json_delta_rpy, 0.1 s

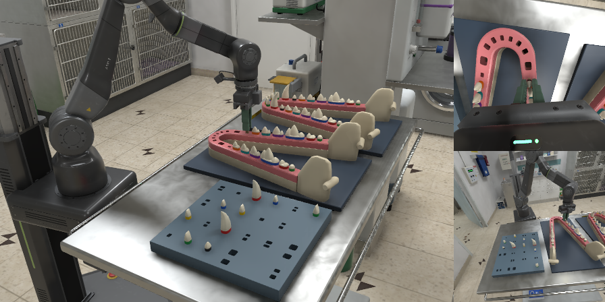R 484 292 949, 0 0 -100, -4 100 0, 11. Base. Camera 907 -880 1494, -35 82 -45, 93 37 -5

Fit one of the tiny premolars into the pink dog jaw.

{"arm": {"position": {"x": 0.0, "y": 0.2, "z": -2.3}, "grip": 0.00}}
